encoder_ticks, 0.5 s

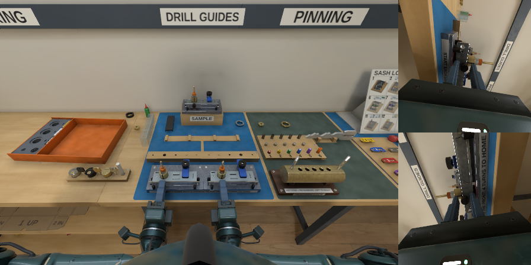R joints 24 30 -90 107 -67 -84 7, 404 -78 51, 100 1 -1, -1 -9 -100, 26. L joints 26 38 -93 110 -67 -85 11, 402 122 51, 100 0 0, 0 -10 100, 26. Torso joints 461. Base. Head 0 41. Camera 113 0 547, 75 0 -66, 0 -100 0
2316,2391,1025,3268,1291,1089,2123,26,2338,2476,993,3304,1289,1081,2174,26,461,0,0,2048,2049,2519

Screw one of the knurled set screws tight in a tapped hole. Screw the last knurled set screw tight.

2390,2387,937,3268,1334,1028,1436,26,2267,2475,1077,3305,1254,1131,2849,26,461,0,0,2048,2047,2517
